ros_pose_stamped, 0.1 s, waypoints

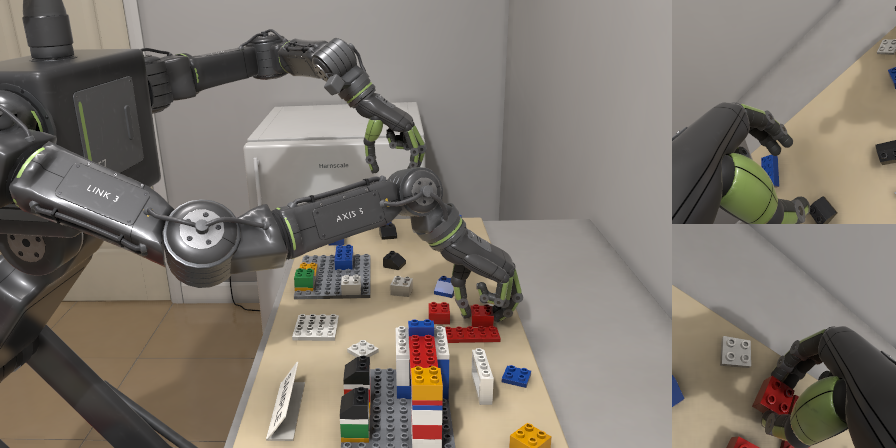R 692 -14 833, 0 2 -100, 99 12 0, 29, tips 15 23 125, 24 67 125, 6 67 126, -10 40 66, -22 39 59. L 520 267 971, 1 0 -100, -100 -1 -1, 52, tips 15 -13 124, 24 -80 125, 6 -80 126, -10 -40 66, -21 -39 59. Base. Camera 680 -878 1312, -22 91 -36, 98 22 -5
right_pose: {position: {x: 0.6922, y: -0.0141, z: 0.8332}, orientation: {x: -0.663, y: -0.749, z: -0.007, w: 0.007}}
right_gripper: {position: 0.0291}
right_thumb: {thumb_x: 0.0155, thumb_y: 0.0228, thumb_z: 0.1248}
right_index: {index_x: 0.0241, index_y: 0.0672, index_z: 0.1253}
right_middle: {middle_x: 0.0062, middle_y: 0.0666, middle_z: 0.1258}
right_ring: {ring_x: -0.0101, ring_y: 0.0399, ring_z: 0.0659}
right_little: {little_x: -0.0217, little_y: 0.0386, little_z: 0.0593}
left_pose: {position: {x: 0.5196, y: 0.2666, z: 0.9710}, orientation: {x: -0.712, y: 0.702, z: -0.002, w: 0.002}}
left_gripper: {position: 0.0521}
left_thumb: {thumb_x: 0.0145, thumb_y: -0.0132, thumb_z: 0.1241}
left_index: {index_x: 0.0241, index_y: -0.0803, index_z: 0.1254}
left_middle: {middle_x: 0.0062, middle_y: -0.0803, middle_z: 0.1256}
left_ring: {ring_x: -0.0100, ring_y: -0.0399, ring_z: 0.0661}
left_little: {little_x: -0.0213, little_y: -0.0390, little_z: 0.0593}
base: {forward: 0.0000, left: 0.0000, turn_left: 0.000}

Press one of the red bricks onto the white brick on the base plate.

right_pose: {position: {x: 0.6919, y: -0.0140, z: 0.8336}, orientation: {x: -0.659, y: -0.752, z: -0.006, w: 0.003}}
right_gripper: {position: 0.0130}
right_thumb: {thumb_x: 0.0165, thumb_y: 0.0378, thumb_z: 0.1208}
right_index: {index_x: 0.0231, index_y: 0.0622, index_z: 0.1233}
right_middle: {middle_x: 0.0062, middle_y: 0.0596, middle_z: 0.1228}
right_ring: {ring_x: -0.0101, ring_y: 0.0409, ring_z: 0.0639}
right_little: {little_x: -0.0212, little_y: 0.0389, little_z: 0.0583}
left_pose: {position: {x: 0.5193, y: 0.2670, z: 0.9710}, orientation: {x: -0.712, y: 0.702, z: -0.002, w: 0.002}}
left_gripper: {position: 0.0528}
left_thumb: {thumb_x: 0.0146, thumb_y: -0.0133, thumb_z: 0.1241}
left_index: {index_x: 0.0240, index_y: -0.0808, index_z: 0.1254}
left_middle: {middle_x: 0.0062, middle_y: -0.0803, middle_z: 0.1255}
left_ring: {ring_x: -0.0100, ring_y: -0.0400, ring_z: 0.0663}
left_little: {little_x: -0.0211, little_y: -0.0391, little_z: 0.0586}
base: {forward: -0.0001, left: 0.0004, turn_left: 0.000}
